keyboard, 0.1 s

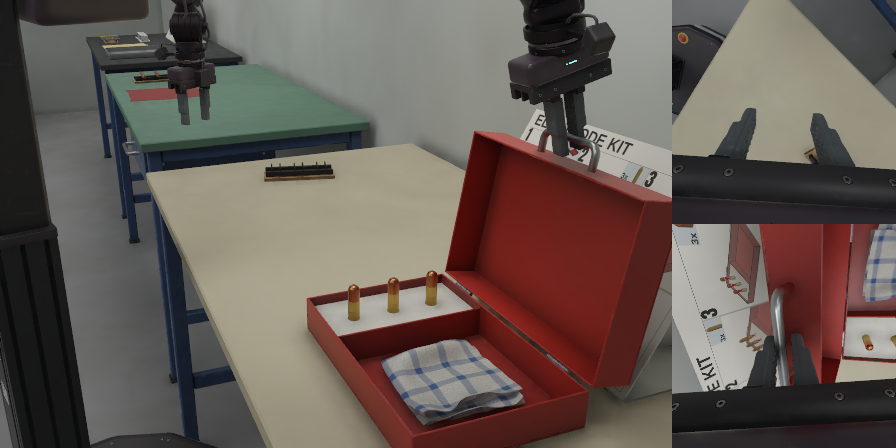R 286 226 874, 24 97 10, -90 26 -34, 14. L -337 363 1684, 0 100 0, 57 0 82, 55. Base. Camera 1333, 0 35 94, 100 1 0

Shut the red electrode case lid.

R> a11 r3 s5
